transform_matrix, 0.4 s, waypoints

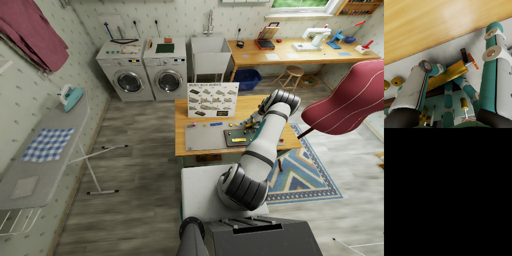R 572 -391 39, 0 0 -100, -97 -26 0, 24, tips 0 -21 146, 102 -33 138, 10 16 146, -11 16 146, -102 -33 138. Base. Camera 4 193 941, 53 -5 -84, -9 -100 1
matrix: 0.255 -0.967 0.000 0.572 -0.967 -0.255 -0.002 -0.391 0.002 0.001 -1.000 0.039; gripper: 0.024; thumb: 0.000 -0.021 0.146; index: 0.102 -0.033 0.138; middle: 0.010 0.016 0.146; ring: -0.011 0.016 0.146; little: -0.102 -0.033 0.138
base: 0.000 0.000 0.000

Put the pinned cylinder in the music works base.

matrix: 0.248 -0.969 -0.001 0.559 -0.969 -0.248 0.000 -0.368 0.000 0.001 -1.000 0.105; gripper: 0.009; thumb: 0.000 -0.008 0.140; index: 0.093 -0.030 0.143; middle: 0.008 0.008 0.142; ring: -0.007 0.009 0.141; little: -0.093 -0.030 0.143
